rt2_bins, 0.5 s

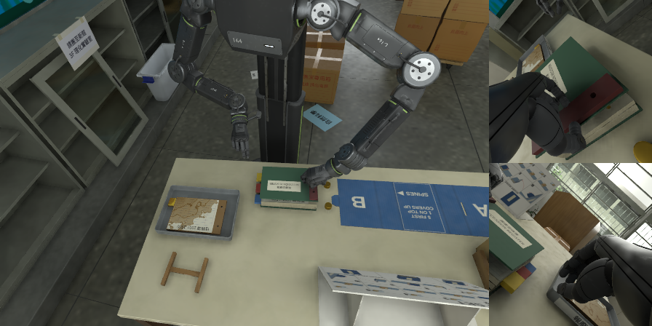R 315 34 899, 43 25 -87, 76 41 50, 5, tips 13 29 105, 20 48 106, 6 45 106, -9 34 55, -18 33 50. L 309 302 846, 0 -4 -100, -35 94 -3, 13, tips 14 -22 90, 14 -58 92, 5 -38 53, -9 -36 47, -19 -35 43. Base. Camera 942 424 1720, -55 -35 -76, -45 89 -8

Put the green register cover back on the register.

0 128 128 128 128 128 128 255 130 147 120 126 118 124 126 119 123 128 128 126 128 128 126 128 128 128 128 128 128 255 128 128 128 128 128 128 128 128 128 128 128 128 128 128 128 128 128 128
